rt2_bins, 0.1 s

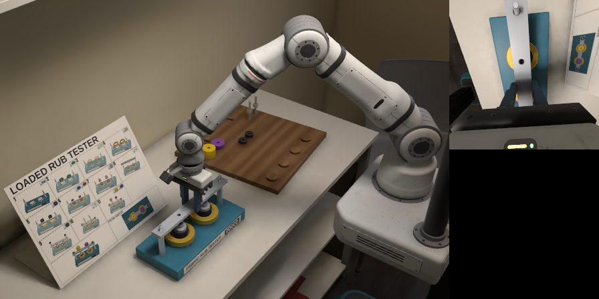R 509 356 128, 0 0 -100, 100 0 0, 32. Base. Camera -286 1307 1203, 47 -66 -58, -81 -59 1

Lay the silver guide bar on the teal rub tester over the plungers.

0 128 128 128 128 128 128 147 128 128 128
